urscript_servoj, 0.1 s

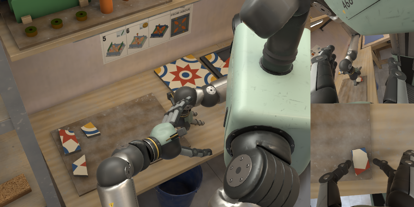R joints -31 34 -22 134 17 -93 163, 272 -270 42, 12 -19 -97, -80 -60 2, 51, tips 0 -35 145, 23 99 132, 0 34 147, -23 103 129. L joints 35 38 -40 135 -71 32 106, 203 -26 371, -63 -74 -25, -53 64 -56, 126, tips 0 76 145, 23 -74 147, 0 -74 147, -23 -74 147. Torso joints 918. Camera 207 641 1190, 10 -66 -74, -99 -16 0
servoj([-0.5441, 0.5896, -0.3893, 2.3425, 0.2966, -1.6161, 2.8470]) # right
rq_move(151) # right
set_thumb([0.000, -0.035, 0.145]) # right
set_index([0.023, 0.099, 0.132]) # right
set_middle([0.000, 0.034, 0.147]) # right
set_ring([-0.023, 0.103, 0.129]) # right
servoj([0.6084, 0.6572, -0.7026, 2.3645, -1.2370, 0.5611, 1.8569]) # left
rq_move(0) # left
set_thumb([0.000, 0.076, 0.145]) # left
set_index([0.023, -0.074, 0.147]) # left
set_middle([0.000, -0.074, 0.147]) # left
set_ring([-0.023, -0.074, 0.147]) # left
set_torso([0.918])

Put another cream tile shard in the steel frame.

servoj([-0.5449, 0.5839, -0.3936, 2.3171, 0.2987, -1.5894, 2.8451]) # right
rq_move(152) # right
set_thumb([0.000, -0.034, 0.145]) # right
set_index([0.023, 0.103, 0.128]) # right
